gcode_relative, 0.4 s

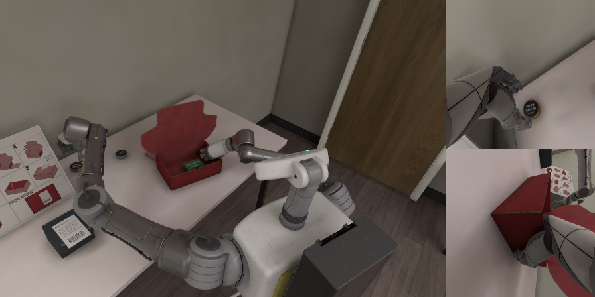R 686 -122 803, 68 -8 -73, 6 100 -5, 3, tips 17 42 133, 21 61 134, 7 62 134, -12 62 130. L 876 423 870, 4 -1 -100, -94 -34 -3, 70, tips 12 -8 134, 25 -94 136, 7 -94 136, -11 -95 132. Base. Camera -258 470 1748, 64 -45 -62, -52 -85 9

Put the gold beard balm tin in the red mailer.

T1 G91 G1 X0.0 Y0.0 Z0.0 A0.0 B0.0 C0.0 S0.0
T2 G91 G1 X6.9 Y3.9 Z-10.6 A0.4 B0.8 C1.9 S70.1
